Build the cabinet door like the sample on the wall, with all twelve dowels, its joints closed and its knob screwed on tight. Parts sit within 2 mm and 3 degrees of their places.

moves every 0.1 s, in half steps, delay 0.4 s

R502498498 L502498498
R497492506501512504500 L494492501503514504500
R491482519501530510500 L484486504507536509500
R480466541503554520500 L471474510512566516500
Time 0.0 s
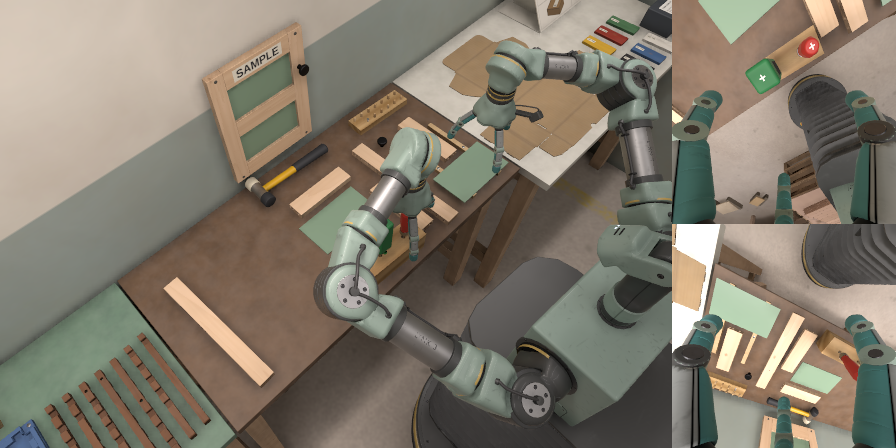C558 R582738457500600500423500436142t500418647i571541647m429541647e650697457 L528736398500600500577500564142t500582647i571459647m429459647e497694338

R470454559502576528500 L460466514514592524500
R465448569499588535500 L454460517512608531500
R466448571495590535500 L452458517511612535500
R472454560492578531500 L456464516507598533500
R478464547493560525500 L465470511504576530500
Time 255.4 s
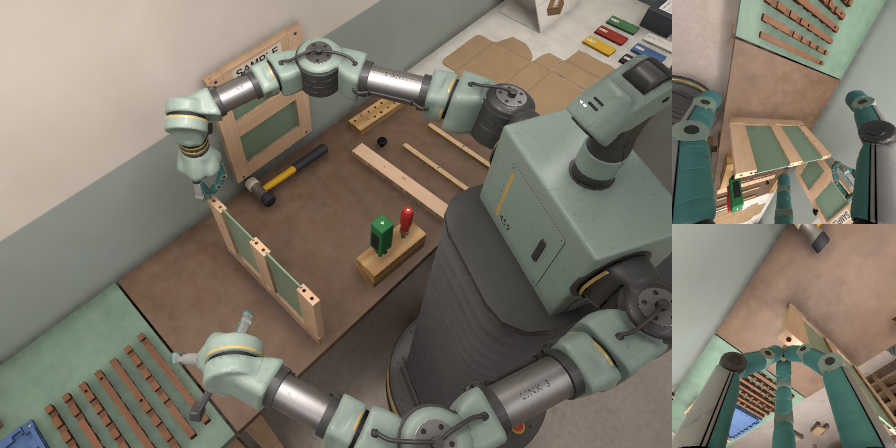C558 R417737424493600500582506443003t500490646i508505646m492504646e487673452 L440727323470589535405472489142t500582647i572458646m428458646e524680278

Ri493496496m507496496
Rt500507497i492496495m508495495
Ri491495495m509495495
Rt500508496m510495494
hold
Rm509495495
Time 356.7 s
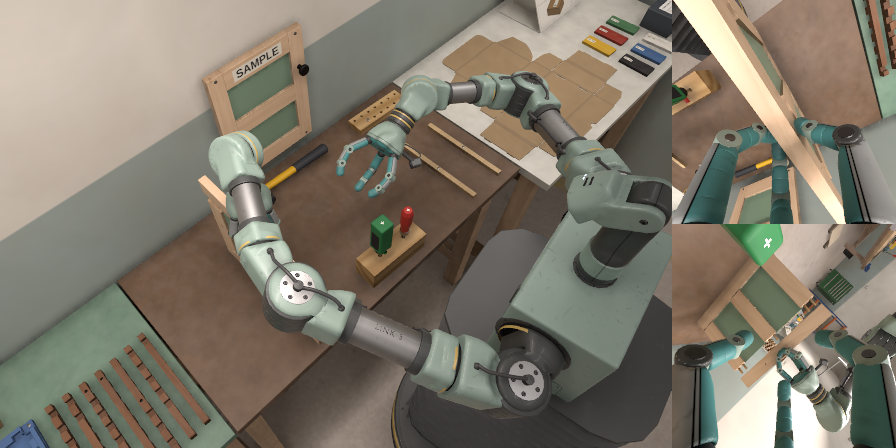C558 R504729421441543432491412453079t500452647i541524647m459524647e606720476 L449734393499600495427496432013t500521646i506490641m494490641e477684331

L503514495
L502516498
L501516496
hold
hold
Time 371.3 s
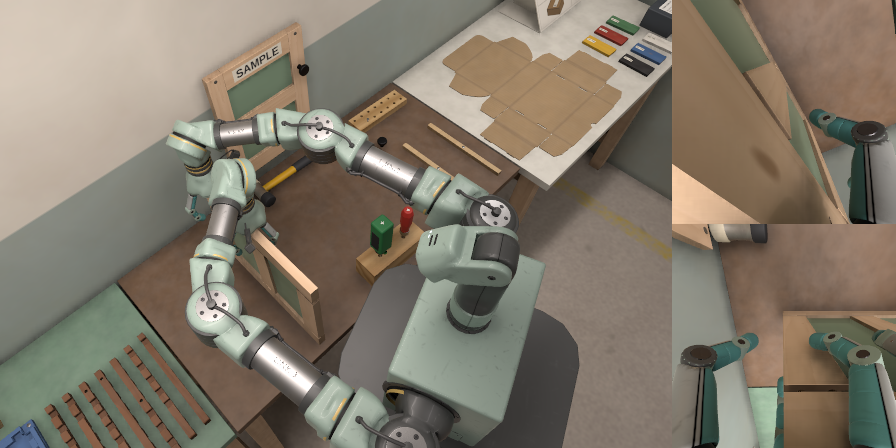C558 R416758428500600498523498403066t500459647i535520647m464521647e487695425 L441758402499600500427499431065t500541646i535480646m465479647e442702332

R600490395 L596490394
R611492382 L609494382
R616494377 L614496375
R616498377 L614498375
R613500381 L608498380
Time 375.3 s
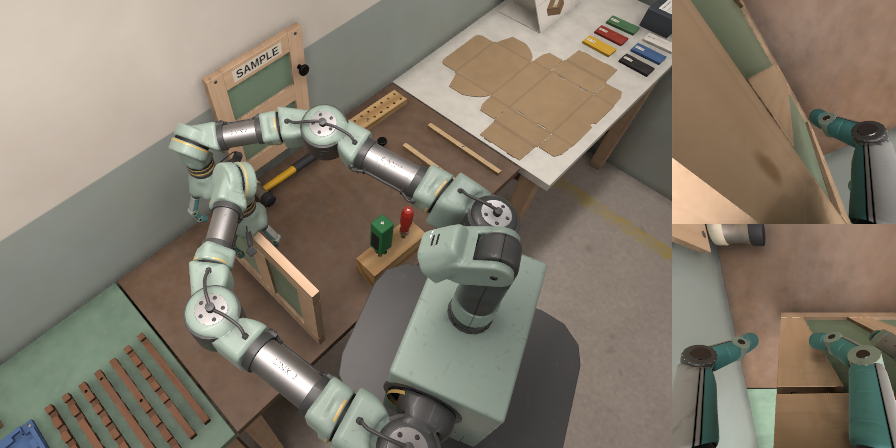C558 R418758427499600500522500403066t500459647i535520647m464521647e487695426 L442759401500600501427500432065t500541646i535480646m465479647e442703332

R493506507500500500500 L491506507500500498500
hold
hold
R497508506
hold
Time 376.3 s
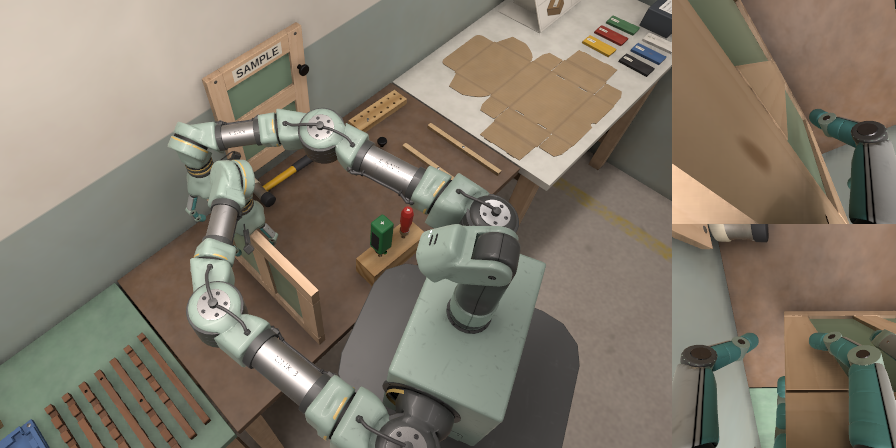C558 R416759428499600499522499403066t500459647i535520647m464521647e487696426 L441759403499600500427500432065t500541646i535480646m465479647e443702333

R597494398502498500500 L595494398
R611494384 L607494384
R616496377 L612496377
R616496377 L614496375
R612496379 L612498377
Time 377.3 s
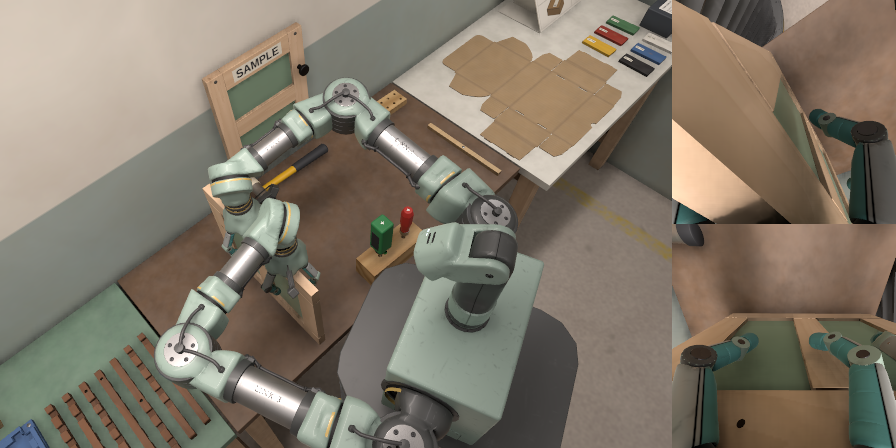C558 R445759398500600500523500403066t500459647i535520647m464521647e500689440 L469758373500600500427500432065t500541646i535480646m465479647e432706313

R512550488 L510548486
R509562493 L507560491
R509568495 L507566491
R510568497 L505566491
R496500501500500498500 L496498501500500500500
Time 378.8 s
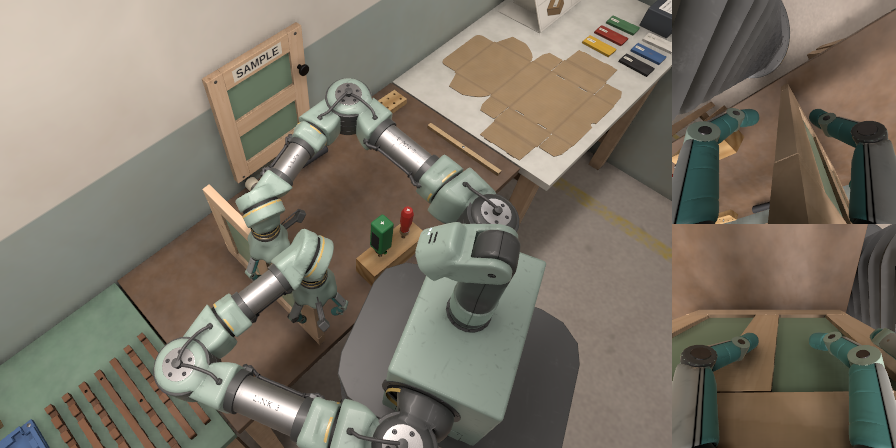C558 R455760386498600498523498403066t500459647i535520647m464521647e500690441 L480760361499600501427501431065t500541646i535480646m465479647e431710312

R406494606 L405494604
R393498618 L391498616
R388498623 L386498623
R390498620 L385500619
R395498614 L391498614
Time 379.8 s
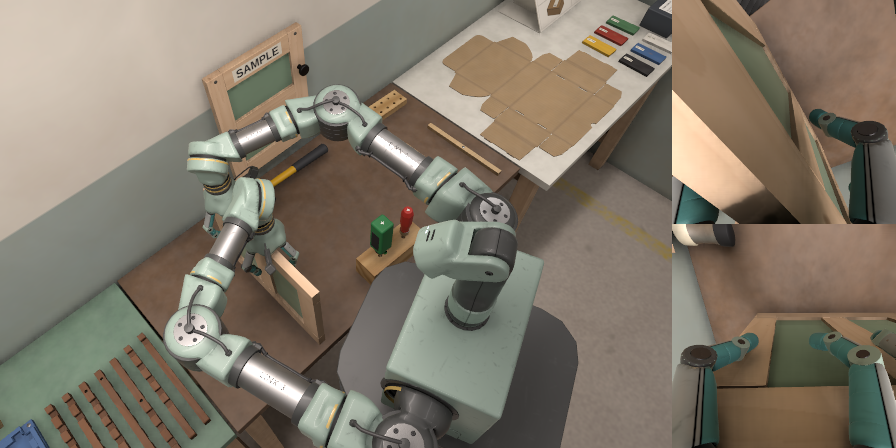C558 R423758422501600500522499403066t500459647i535520647m464521647e492691432 L447758396502600499427500431065t500541646i535480646m465479647e438701326

R501562504 L496562501
R500566502 L498566500
R500566502 L498566500
hold
R493504507500500500500 L493504507500500500500
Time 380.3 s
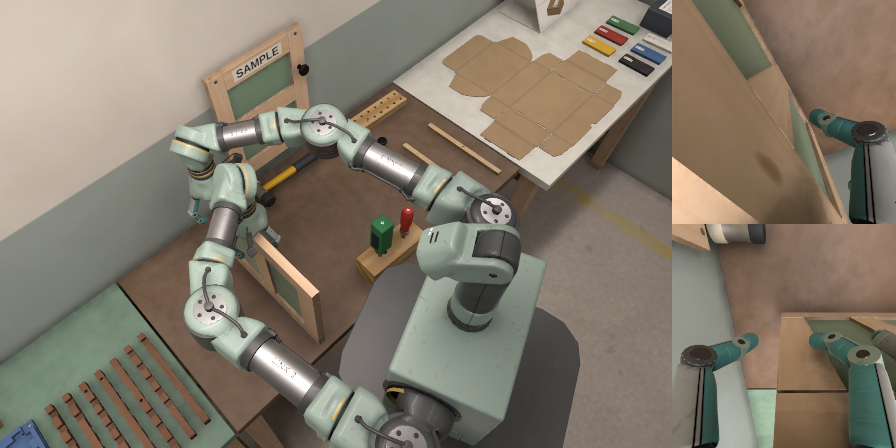C558 R418760427499600500523500403066t500459647i535520647m464521647e487695427 L442760401499600501427500431065t500541646i535480646m465479647e442702332

hold
R493504507
hold
L502506498500500498500
R515502490502500498500 L510502486499500496500
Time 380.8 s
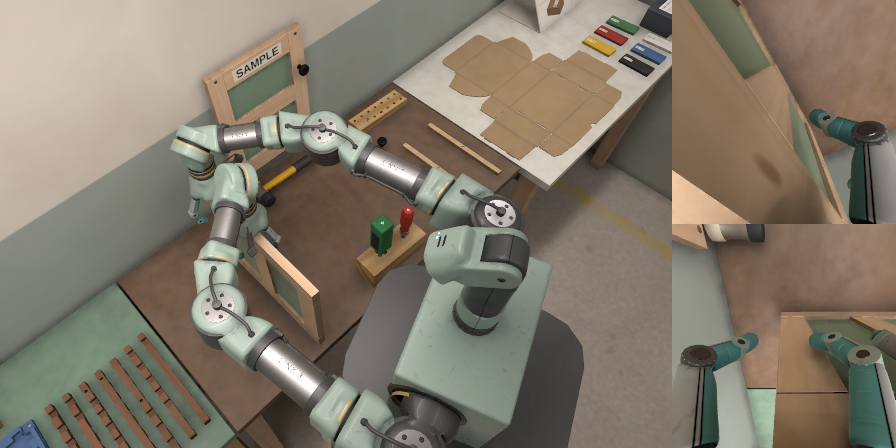C558 R417760427500600499522499403066t500459647i535520647m464521647e487696426 L442760402499600499427499431065t500541646i535480646m465479647e443702333

R529496474 L524494470497500494500
R552492450501500496500 L547490447
R576492423 L572490421
R597494400 L593492400
R609494384 L605492384
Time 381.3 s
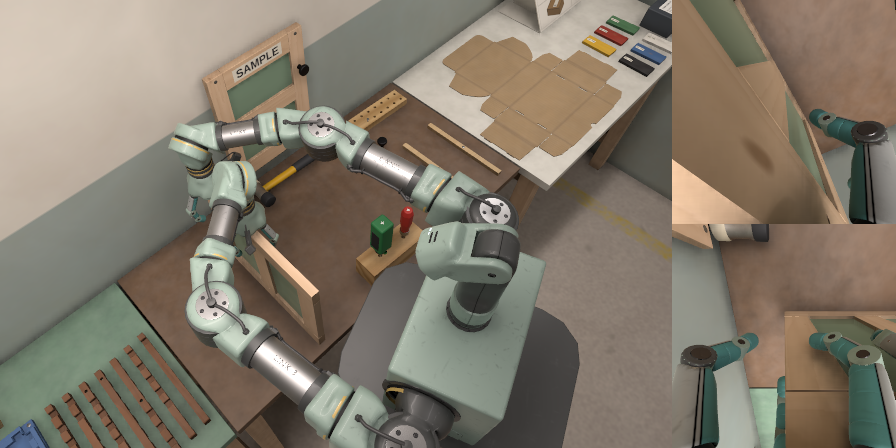C558 R417760428500600500522500402066t500459647i535520647m464521647e488694428 L441760402499600500427499431065t500541646i535480646m465479647e442701331

R612494377 L612494377
R614496377 L614496375500500498500
R613498381 L612498377
R605498386 L605498384
R592502404 L591502400
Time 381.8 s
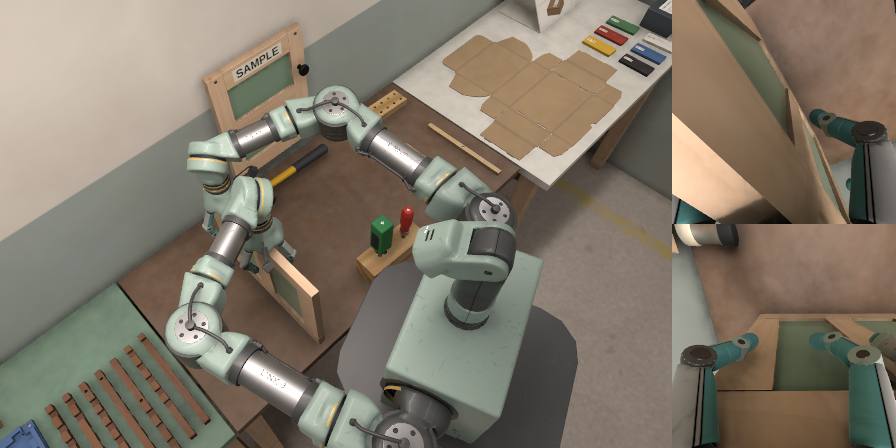C558 R432759412500600500522500403066t500459647i535520647m464521647e498689438 L456759387500600500427500431065t500541646i535480646m465479647e434702318

R569510428 L568508424
R546522453 L545522449
R525536474 L524536472
R512548488 L512546488
R509562495502498498500 L507556493
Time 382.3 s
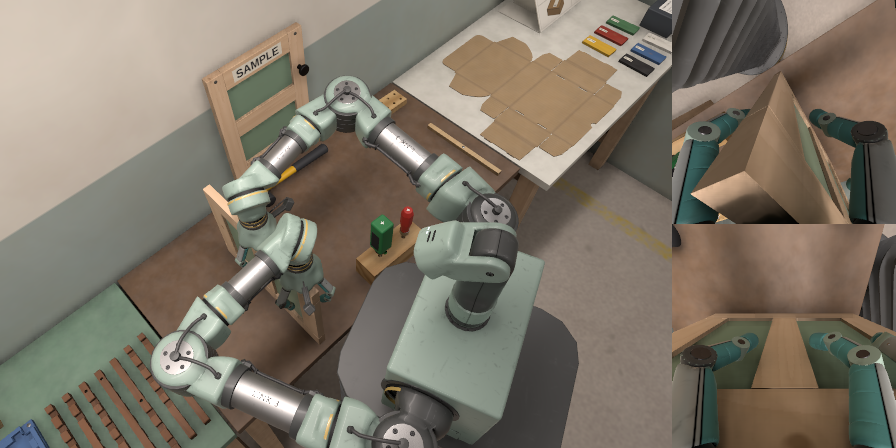C558 R452759390500600500522500403066t500459647i535520647m464521647e500689440 L476759365501600500427500432065t500541646i535480646m465479647e431707312

R510568497 L505564493
R510568497
R496502501500500500500 L496500501500500500500
hold
L496502501
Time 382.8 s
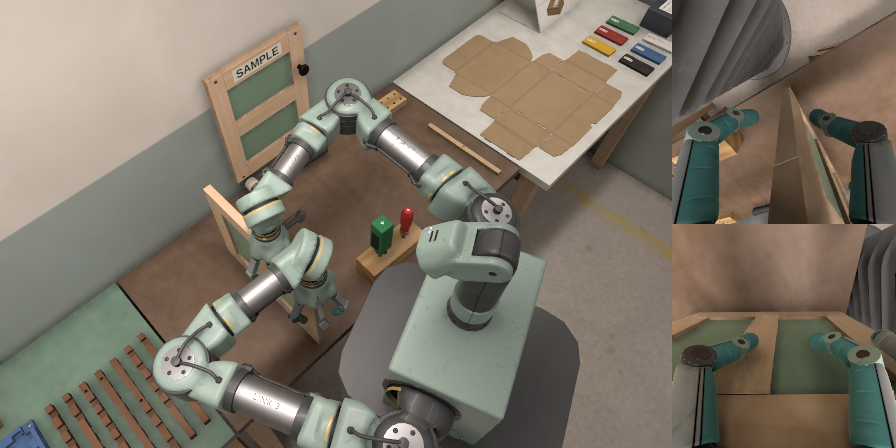C558 R455761386498600498522499402066t500459647i535520647m464521647e500691441 L480761361500600501427501431065t500541646i535480646m465479647e431709311

hold
hold
R497496510503498495500 L497494506
R491490521505498491500 L486488516498502498500
R466488547 L461486542
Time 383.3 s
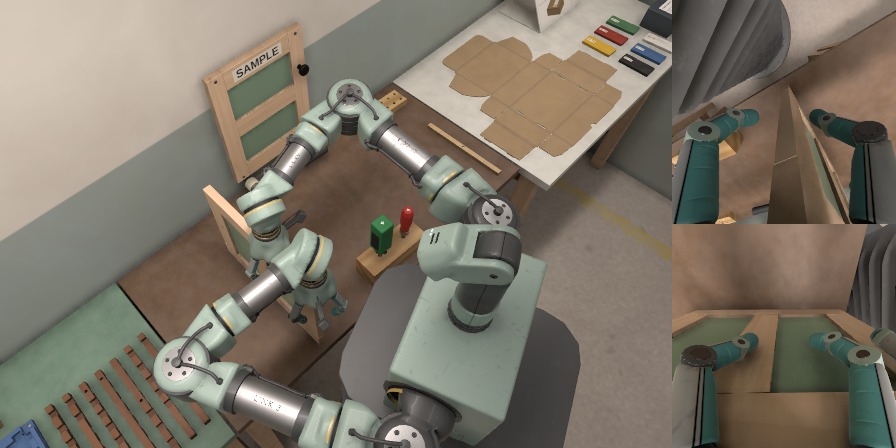C558 R455760386497600497522498402066t500459647i535520647m464521647e500691441 L480760361500600501427501431065t500541646i535480646m465479647e431708311

R439490571503500495500 L437490569
R414492595 L414494593
R398496611502500500500 L400496609
R392498620 L389498618
R388498621 L388498621
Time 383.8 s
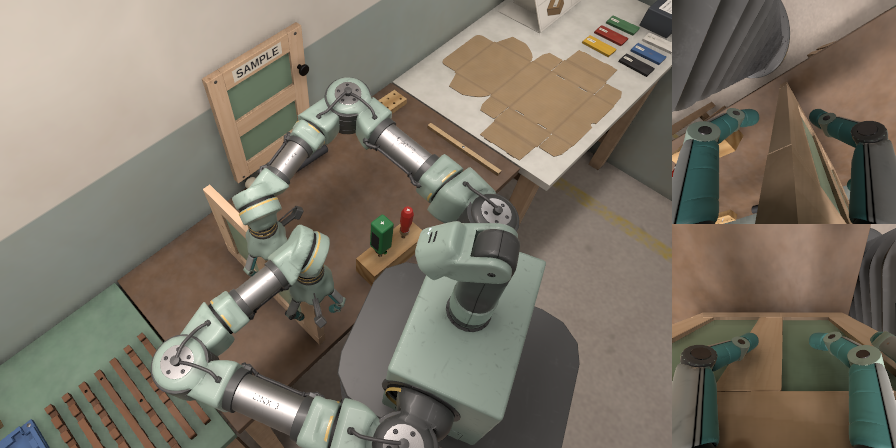C558 R452759391500600500523500403066t500459647i535520647m464521647e500689441 L476759365501600500427501432065t500541646i535480646m465479647e431706312

R393498616 L389498616
R400498609 L398498607
R421504586 L419504584
R446512560 L442512561
R470526532 L467528535
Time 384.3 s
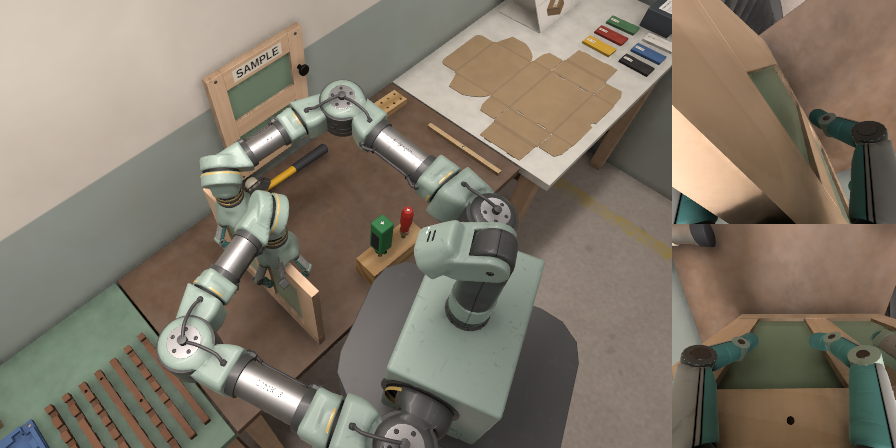C558 R431759413501600500523500403066t500459647i535520647m464521647e495690436 L456759387501600499427501432065t500541646i535480646m465479647e436702321

R488542514 L486542514
R497556505 L494556503
R499566504 L496566503
R499568504 L498568502
R499568504
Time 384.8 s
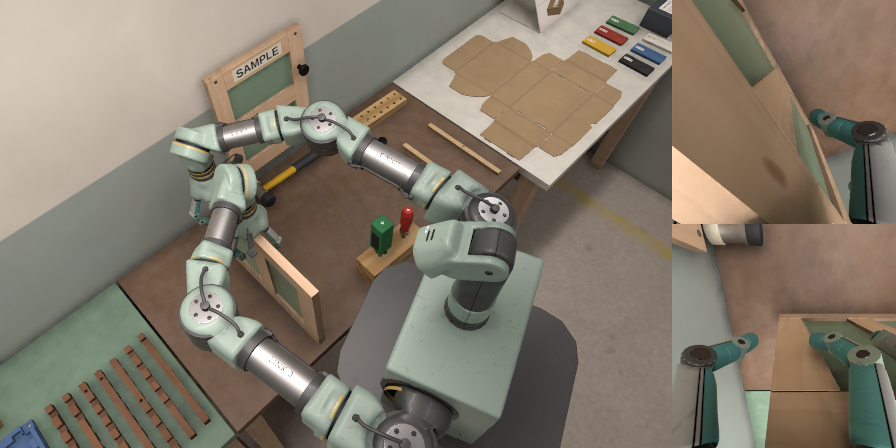C558 R418760427500600500523500403066t500459647i535520647m464521647e488694428 L443760401501600500427501432065t500541646i535480646m465479647e441701331

R491508507500500498500 L491506507500500498500
hold
hold
hold
hold
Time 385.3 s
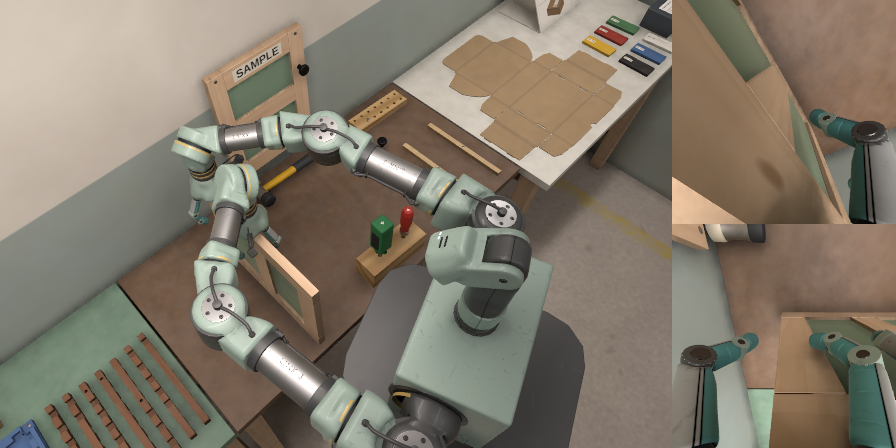C558 R418760427499600500523500403066t500459647i535520647m464521647e486697426 L442761401499600501427500432065t500541646i535480646m465479647e443702333

R512506496 L507504493498500498500
R515506494501500496500 L509504489497500496500
R515522492 L509520489
R513542492 L507538489
R511558492 L507554489
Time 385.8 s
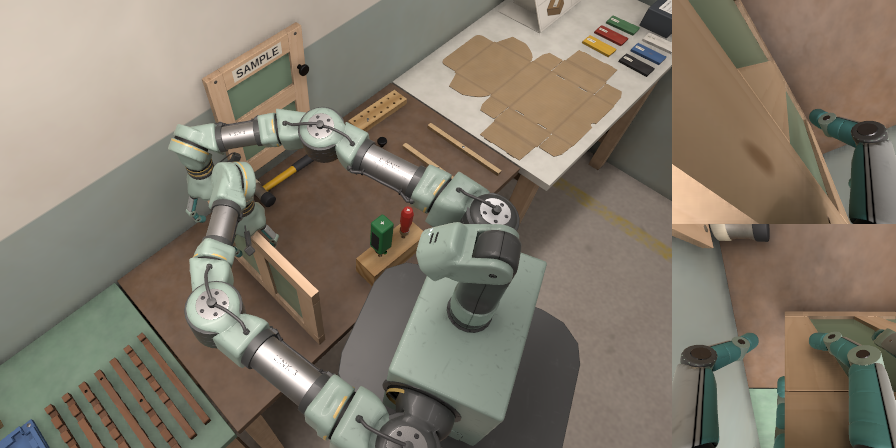C558 R416760428499600500523500403066t500459647i535520647m464521647e487695427 L441760403499600501427500432065t500541646i535480646m465479647e442701332

R511570492 L507568491
R509572495 L505570491
R498502500500500500500 L496502501500500500500
L494502501
hold
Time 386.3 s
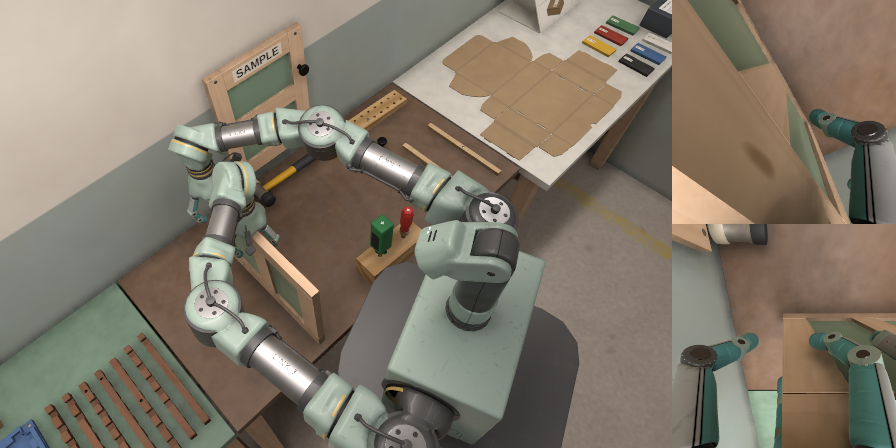C558 R417760428500600500522500402066t500459647i535520647m464521647e487696426 L441761402499600500427499432065t500541646i535480646m465479647e443701333

hold
hold
L504504499500500498500
R508502497 L507500495499500496500
R509502495502498500500 L509498491501500496500
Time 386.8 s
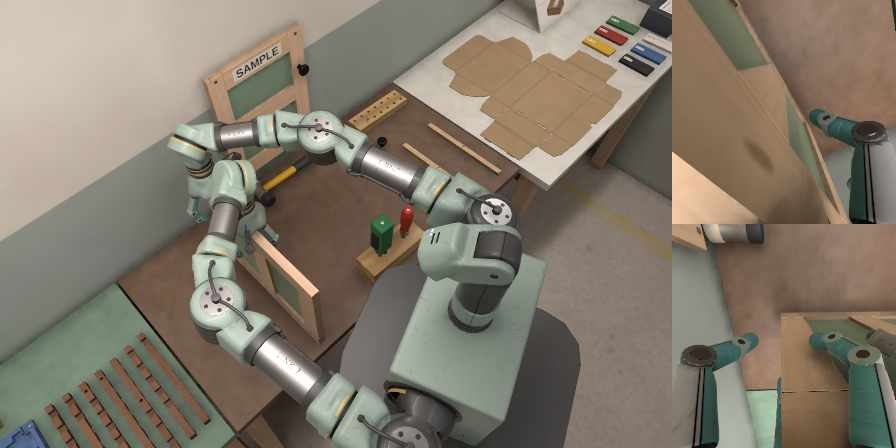C558 R417760428501600499522499402066t500459647i535520647m464521647e487695426 L441760402499600499427498432065t500541646i535480646m465479647e443700333

R509518493 L509512489
R509534493 L509528491
R509548495 L507542493
R508560497 L507552493
R502562500 L502554498
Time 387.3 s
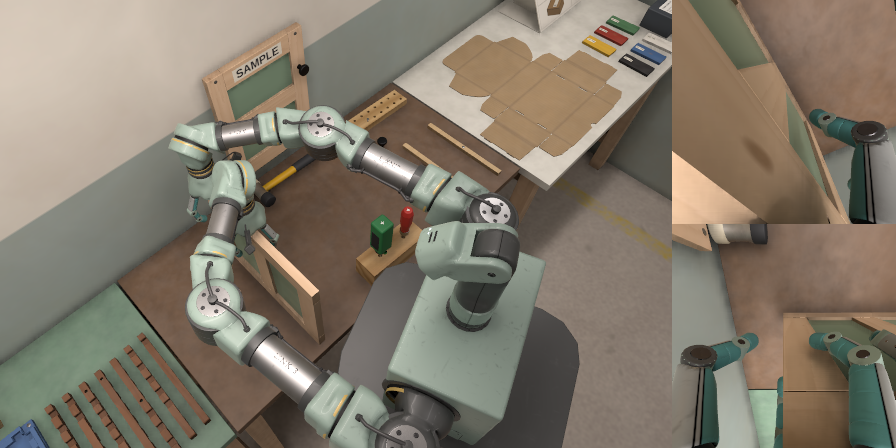C558 R417760428500600500523500403066t500459647i535520647m464521647e488694427 L441760403500600500427500432065t500541646i535480646m465479647e442700332

R497562505502500500500 L496554503
R498560502 L498554500
R504560499 L501554496
R509560495 L507554491
R493506507500500500500 L493504507500500498500
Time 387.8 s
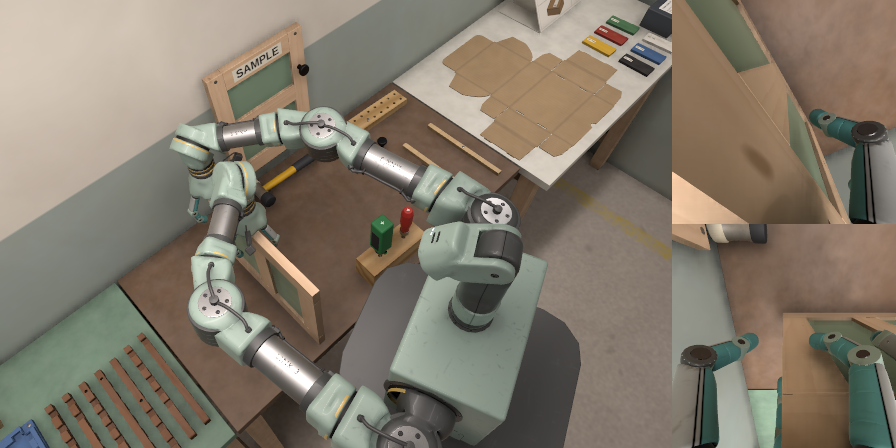C558 R417760428499600499522499403066t500459647i535520647m464521647e486696426 L441761403500600499427499432065t500541646i535480646m465479647e443701333

R493506507500500500500 L493504507
L493506507502500500500
hold
hold
R511504494502500498500 L509500493
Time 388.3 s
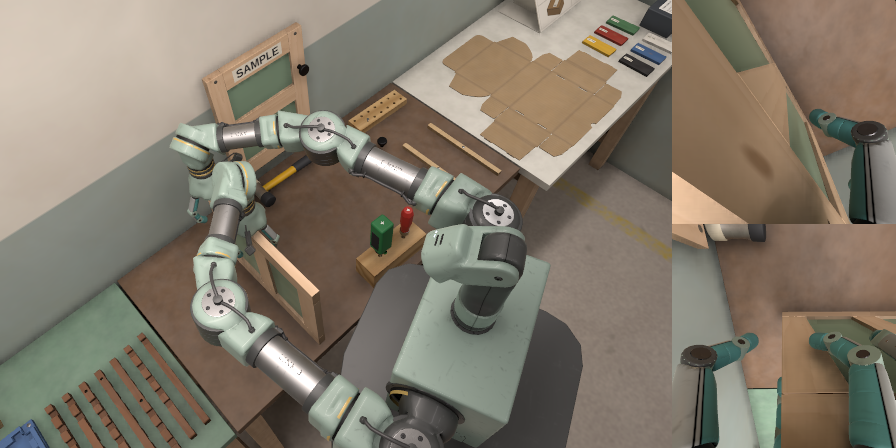C558 R417760428500600497522498403066t500459647i535520647m464521647e486697425 L441760403500600499427499432065t500541646i535480646m465479647e444700334

R517502490504500497500 L514498484
R517518490 L514510484499500496500
R514536488 L512526486
R512550488 L511540490
R509562491 L507550491
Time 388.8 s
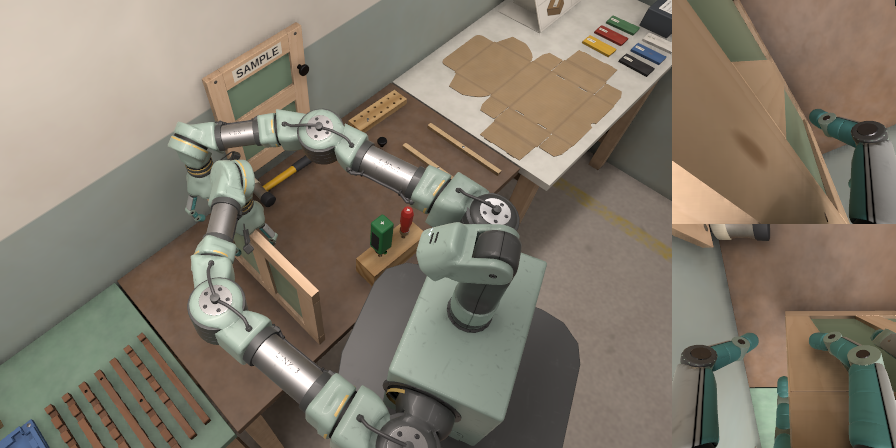C558 R416760429499600499522499403066t500459647i535520647m464521647e487695426 L440760403499600500427499432065t500541646i535480646m465479647e443700333

R503564495 L501552496
R498564500504498499500 L496552501
R500564500 L498552498
R494504503500500500500 L494504503500500500500
hold
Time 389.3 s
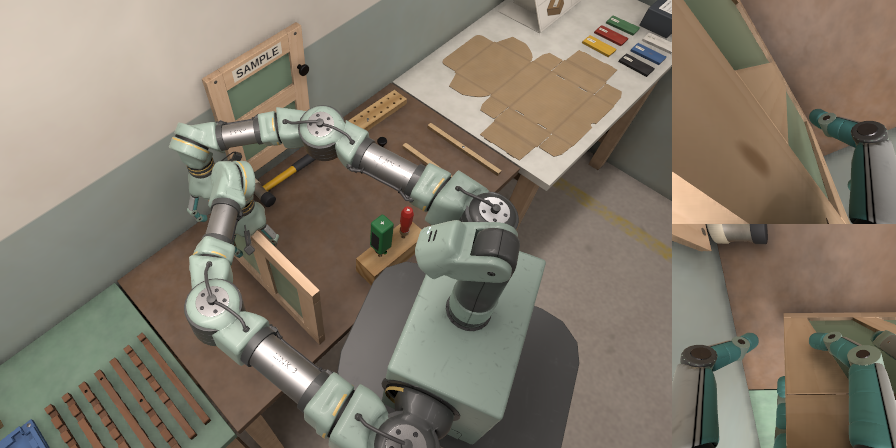C558 R417761429500600498522498402066t500459647i535520647m464521647e487696426 L441761403500600499427499432065t500541646i535480646m465479647e443700333

L496504503
hold
L502506500500500498500
L504506497
R509494495502500498500
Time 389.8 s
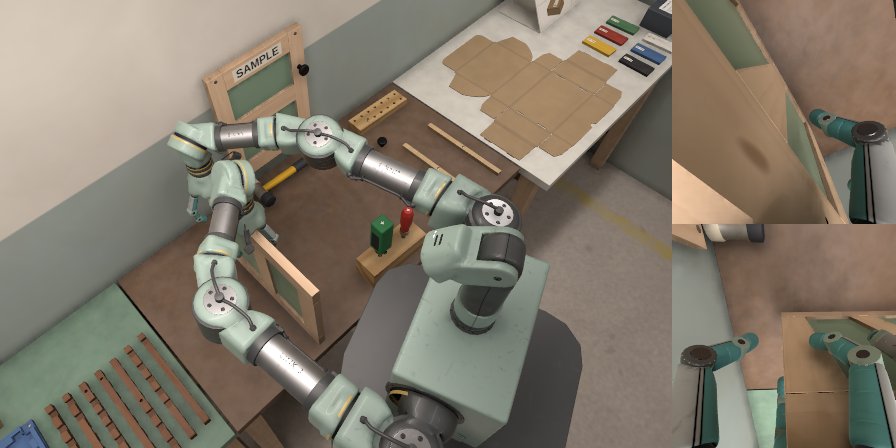C558 R416760428501600497522497402066t500459647i535520647m464521647e486697424 L440760403499600499427499432065t500541646i535480646m465479647e444700333

R516472488504498497500
R518436485506498499500
R514392488
R513360492 L507494493
R516344496500500500500 L514476486499500496500
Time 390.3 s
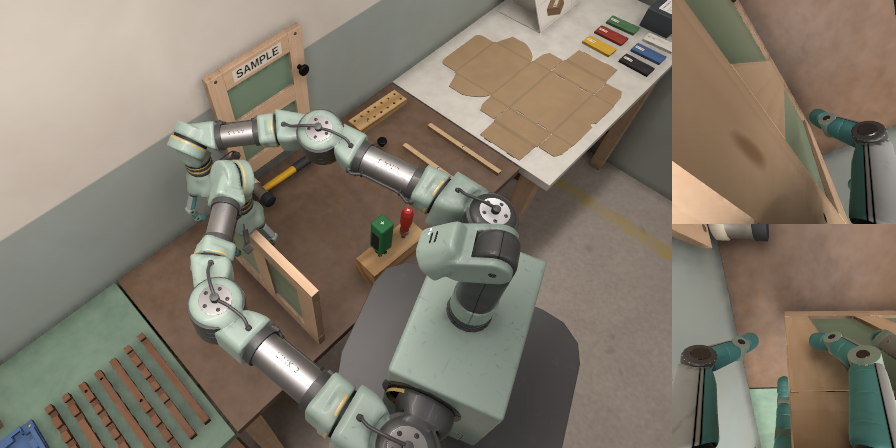C558 R416759429500600498522498403066t500459647i535520647m464521647e487695426 L440760403499600500427499432065t500541646i535480646m465479647e443700333

R537352507 L516444484
R573374518 L512408486
R603422530 L507378491
R620476538 L505362493
R608518533 L496362482
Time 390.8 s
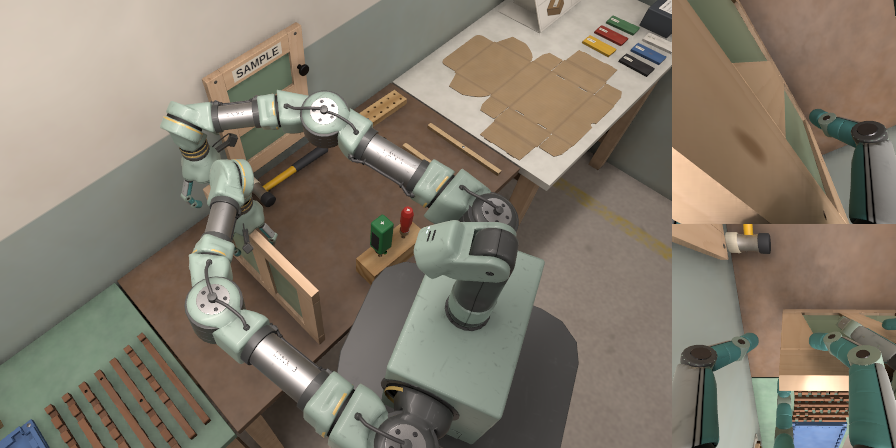C558 R419735428500600500523500403066t500459647i535520647m464521647e490679425 L441758402501600499427500432065t500541646i535480646m465479647e442698332

R580536525 L482372458
R548532511 L469392434
L460410417
L463430420
L473450437
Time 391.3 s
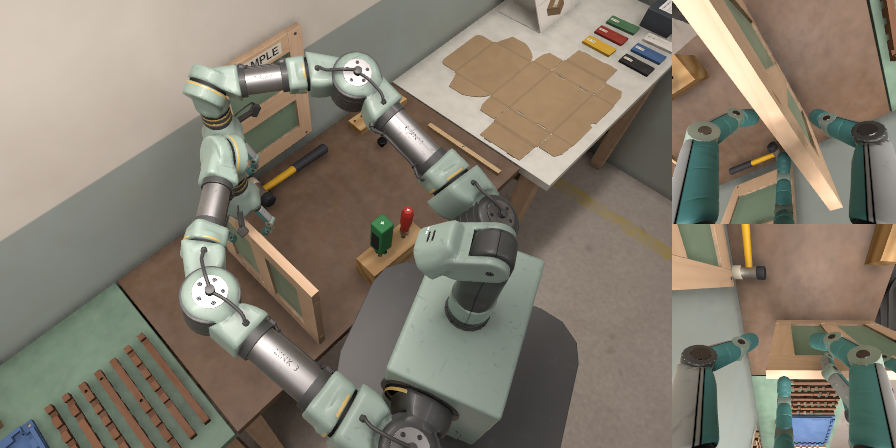C558 R437728435499600500523500403066t500459647i535520647m464521647e509672442 L441735401501600499427500432065t500541646i535480646m465479647e444681330

L486468460
L495482478
hold
hold
hold
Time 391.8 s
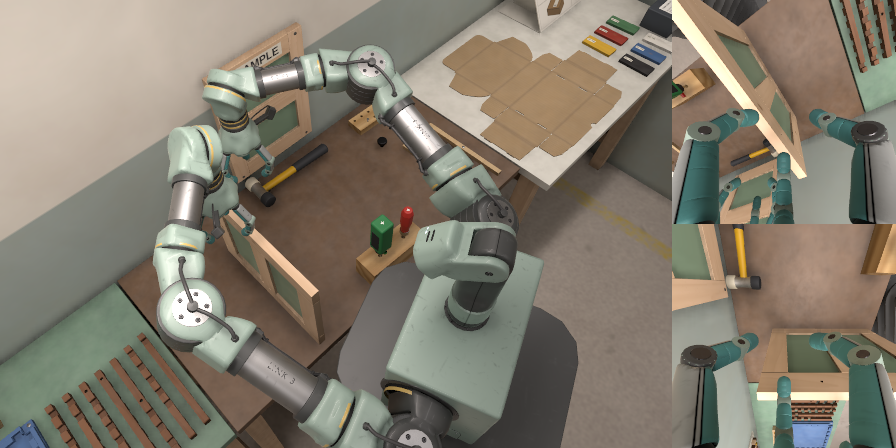C558 R441731435500600500523500403066t500459647i535520647m464521647e511673445 L434720387501600500427501432065t500541646i535480646m465479647e441672318

hold
hold
hold
hold
hold
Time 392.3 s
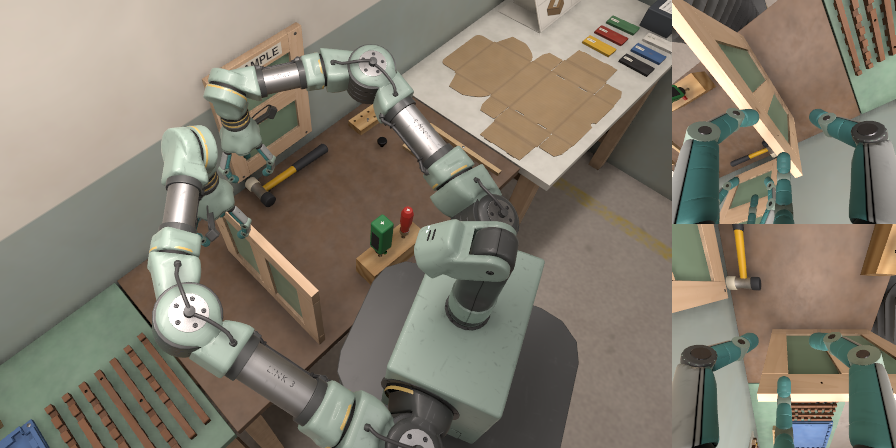C558 R441731436500600500523500403066t500459647i535520647m464521647e511673445 L434718386501600499427500432065t500541646i535480646m465479647e441671317

hold
hold
B498499495
B492496484
B483493468
B474490453
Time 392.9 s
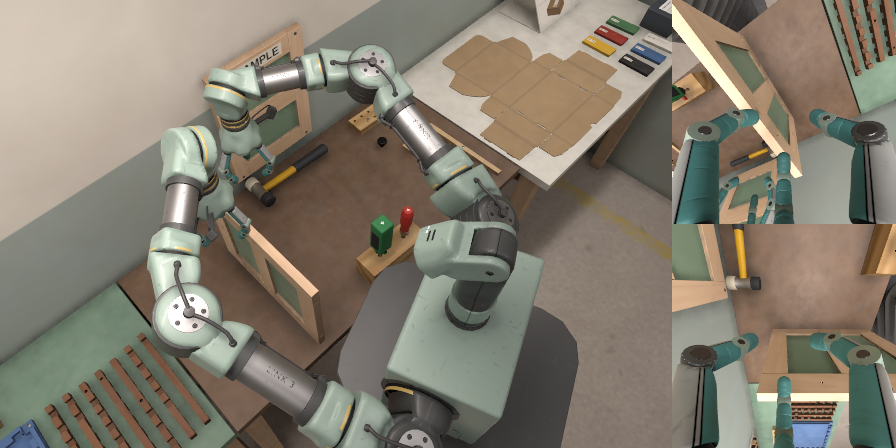C558 R441731436500600500523500403066t500459647i535520647m464521647e511673445 L434718386501600499427500432065t500541646i535480646m465479647e441671317

B467488441
B463486433
B460485429
B460486429
R493500495 B463487432
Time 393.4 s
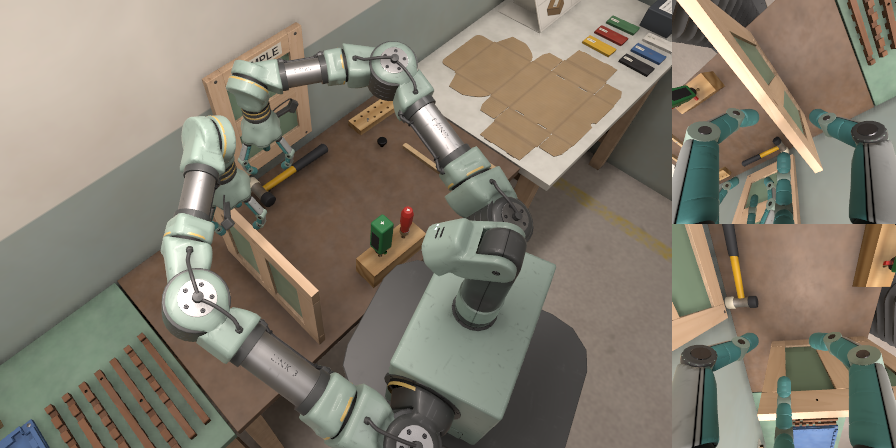C558 R461731446501600500512500401066t500459647i535520647m464521647e539673448 L449719397501600499420501440065t500541646i535480646m465479647e451671329

B468488439
B473490451
B481493465
B490496481
hold
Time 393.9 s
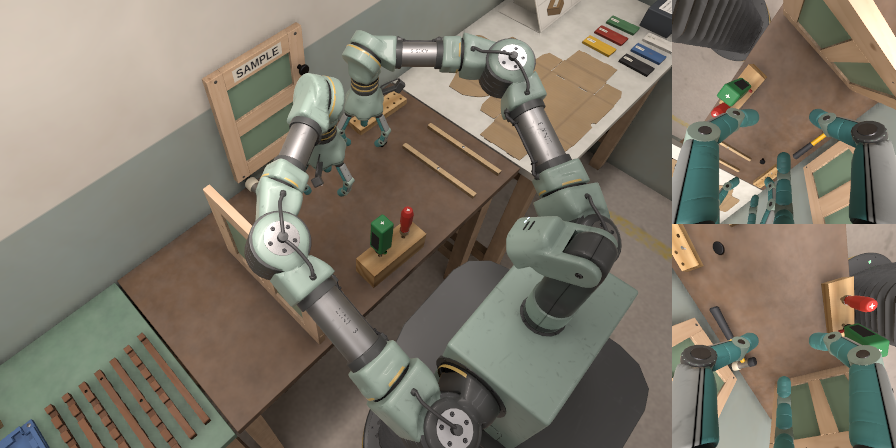C558 R518731460500600500487500401066t500459647i535520647m464521647e591673443 L494718416500600499407500463065t500541646i535480646m465479647e477671351

hold
hold
hold
hold
hold
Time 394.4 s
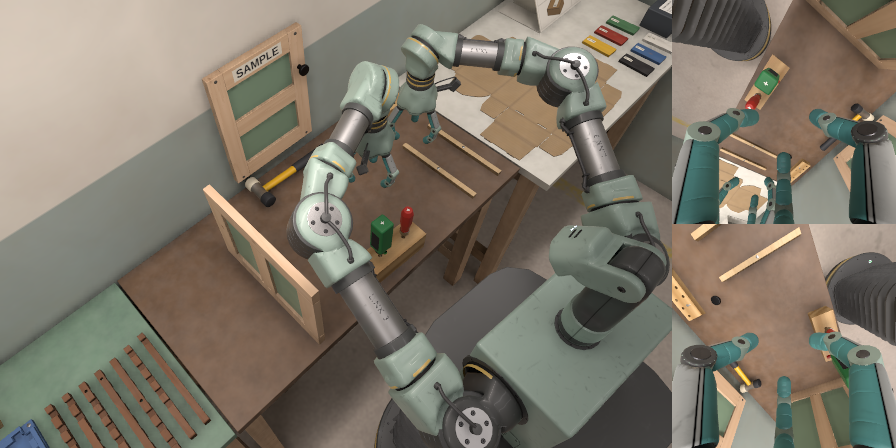C558 R537731462500600500478500402066t500459647i535520647m464521647e603674439 L509718420500600499404500471065t500541646i535480646m465479647e485671355

hold
hold
hold
hold
hold
